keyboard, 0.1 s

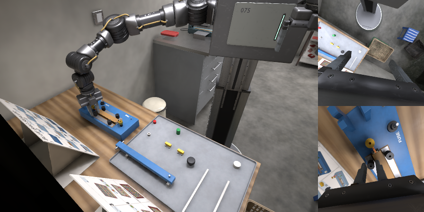R -356 627 722, 0 100 0, 79 0 61, 26. L 457 249 586, 0 100 0, 96 0 -30, 110. Camera 714, -2 64 77, 100 2 0

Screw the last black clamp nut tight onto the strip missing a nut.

R> w1 q12 x1
